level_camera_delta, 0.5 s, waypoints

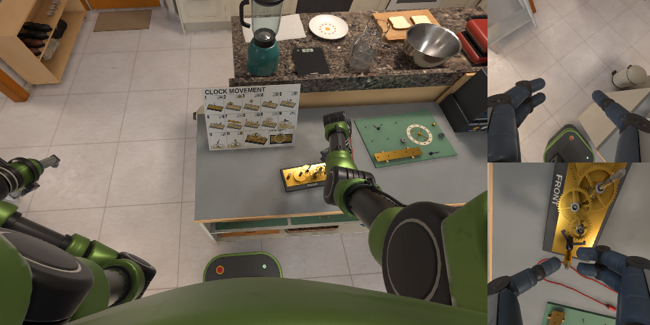R 382 916 439, 5 100 -5, -50 7 86, 19, tips 0 -19 129, 12 18 130, -12 17 130. L -559 587 253, -41 84 36, 66 0 75, 67, tips 0 43 145, 12 -41 147, -12 -41 147. Base. Camera 1002, 0 90 45, 100 0 0

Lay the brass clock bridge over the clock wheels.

R500476499559498485532t500484502i500516502m500517502 L500500500500500500499t500500500i500500500m500500500
